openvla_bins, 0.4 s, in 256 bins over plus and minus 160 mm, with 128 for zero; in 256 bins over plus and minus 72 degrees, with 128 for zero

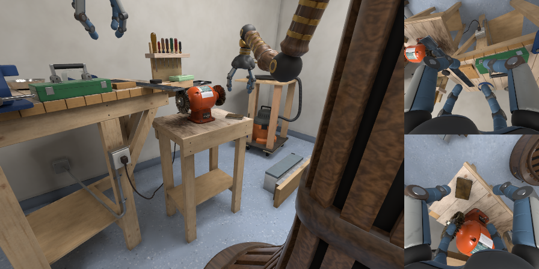R 219 -276 1099, -7 90 43, -81 20 -55, 132, tips 0 -76 179, 77 0 179, 0 76 179, -77 -1 179. L -323 -350 620, -11 68 72, -29 68 -68, 79, tips 0 50 179, 49 0 179, 0 -49 178, -50 0 179. Base. Camera 1123, -1 -92 -39

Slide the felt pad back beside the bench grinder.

182 143 151 122 150 130 172 128 128 128 128 128 128 128 128 128 128 128 128 128 128 128 128 128 128 104 128 128 128 128 128 128 128 128 128 128 128 128 128 128 128
